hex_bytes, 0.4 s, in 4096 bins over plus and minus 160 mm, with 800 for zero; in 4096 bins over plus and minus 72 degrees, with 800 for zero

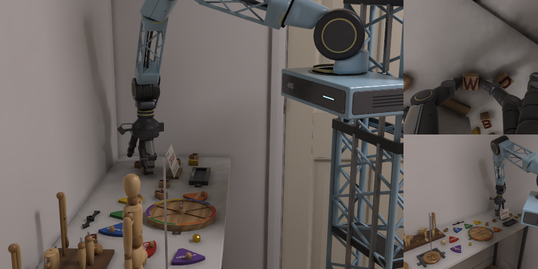R -201 615 1985, -1 100 0, -36 0 93, 40, tips 0 -33 176, 30 123 158, 0 30 178, -30 123 158. Camera 647, 0 25 97, 100 1 0

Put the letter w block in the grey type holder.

8018017FA800800800E208008457EE8007BA83180078D7DD8007C0831
